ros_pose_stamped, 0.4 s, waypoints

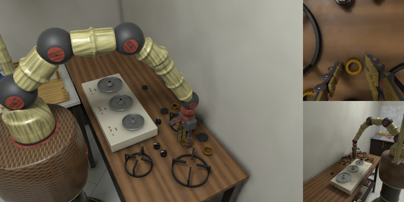R 686 -6 26, 0 0 -100, -19 98 0, 48. Base. Camera 310 -748 1008, 20 73 -66, 96 -27 -1
pose: {position: {x: 0.6856, y: -0.0058, z: 0.0263}, orientation: {x: 0.095, y: -0.995, z: 0.001, w: 0.002}}
gripper: {position: 0.0477}
base: {forward: 0.0000, left: 0.0000, turn_left: 0.000}

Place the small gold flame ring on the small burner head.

pose: {position: {x: 0.6858, y: -0.0052, z: 0.0245}, orientation: {x: 0.095, y: -0.995, z: 0.001, w: 0.002}}
gripper: {position: 0.0197}
